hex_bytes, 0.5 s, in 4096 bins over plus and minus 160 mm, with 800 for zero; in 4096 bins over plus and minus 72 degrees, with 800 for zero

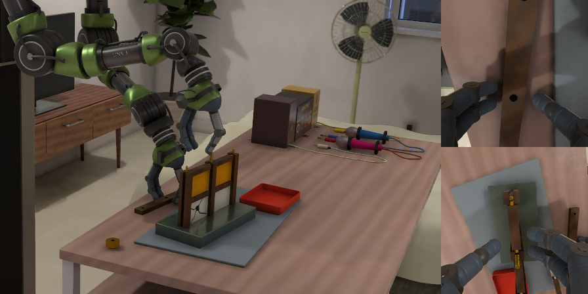R -16 476 1626, 0 100 0, -84 0 55, 30, tips 0 -24 145, 12 23 147, -12 23 147. L -99 683 1836, 0 100 0, 84 0 -55, 41, tips 0 30 145, 12 -28 146, -12 -28 146. Base. Camera 700, 2 28 96, 100 -6 0

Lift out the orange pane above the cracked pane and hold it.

7F9803A517FE8007F1C22800800800800800800800800800800800800800800800D5980072B7CD8008AE7E18008AD7E1800800800
